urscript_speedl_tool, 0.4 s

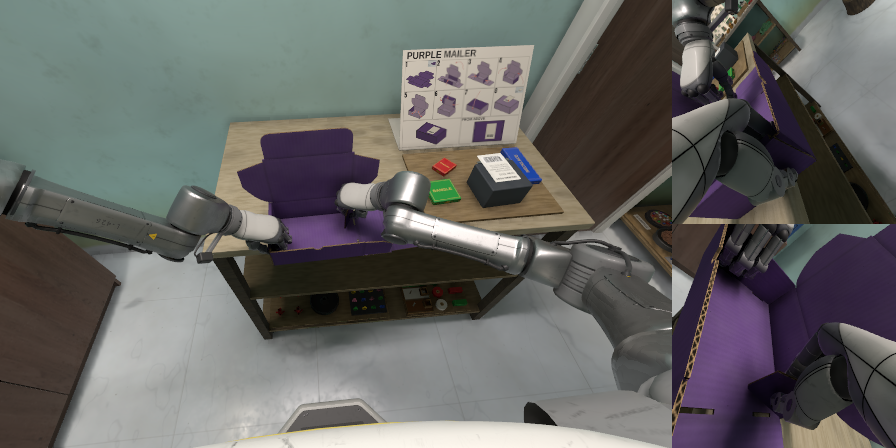R 37 617 507, -2 94 35, -93 -15 34, 0, tips 18 44 132, 17 59 136, 7 49 68, -11 47 60. L -162 631 399, -2 99 17, -99 1 -15, 4, tips 18 -45 132, 24 -65 134, 7 -66 133, -11 -66 131. Base. Head -5 52. Camera 1475, 0 79 61, 100 0 0

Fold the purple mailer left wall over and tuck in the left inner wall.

speedl(in_tool([-0.014, -0.001, -0.068, 0.00, 0.00, 0.00]), a=5) # right
rq_move(255) # right
set_thumb([-0.001, -0.008, 0.001]) # right
set_index([0.000, 0.009, 0.001]) # right
set_middle([0.000, 0.000, 0.000]) # right
set_ring([0.000, 0.000, 0.000]) # right
speedl(in_tool([0.004, -0.002, 0.003, -0.01, 0.00, -0.02]), a=5) # left
rq_move(255) # left
set_thumb([-0.003, 0.000, 0.000]) # left
set_index([0.000, 0.000, 0.000]) # left
set_middle([-0.002, 0.003, 0.000]) # left
set_ring([0.000, 0.002, 0.000]) # left
set_base([0.000, 0.000, 0.000])
set_head([0.00, 0.00])
